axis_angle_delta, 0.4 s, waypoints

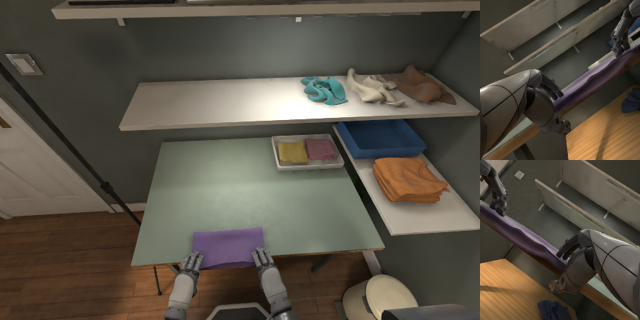R 332 -84 795, 70 16 -70, 68 16 72, 55, tips 13 16 134, 25 85 136, 6 90 135, -11 85 132. L 331 135 795, 70 -16 -70, -68 15 -72, 56, tips 13 -16 134, 24 -86 136, 7 -90 135, -12 -85 131. Base. Camera 127 -5 1623, 65 -4 -76, -6 -100 0

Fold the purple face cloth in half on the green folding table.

right position: 1.3 0.0 1.4; rotation: 0.21 -0.98 0.04 5.6; gripper: 4.5; thumb: 0.0 0.5 0.0; index: 0.0 -0.7 0.0; middle: 0.0 -0.4 0.0; ring: 0.0 -0.5 0.0
left position: 1.3 0.0 1.4; rotation: -0.21 -0.98 -0.05 5.5; gripper: 4.8; thumb: 0.0 -0.5 0.0; index: 0.0 0.6 0.0; middle: 0.0 0.3 0.0; ring: 0.0 0.5 0.0
base: 0.0 0.0 0.0
